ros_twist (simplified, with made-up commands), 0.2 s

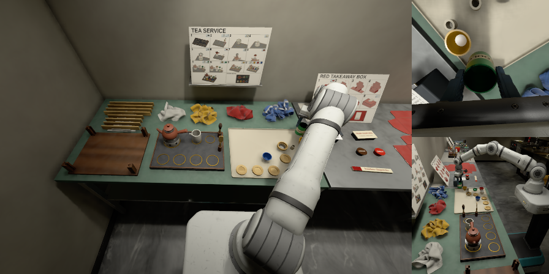R 664 -391 99, -1 0 -100, 51 86 0, 48. Base. Camera 0 151 806, 63 1 -78, 2 -100 0

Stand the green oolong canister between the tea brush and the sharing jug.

twist: {linear: {x: -0.007, y: 0.135, z: 0.152}, angular: {x: 0.00, y: 0.00, z: 0.00}}
gripper: {position: 0.039}
cmd_vel: {linear: {x: 0.000, y: 0.000}, angular: {z: 0.00}}
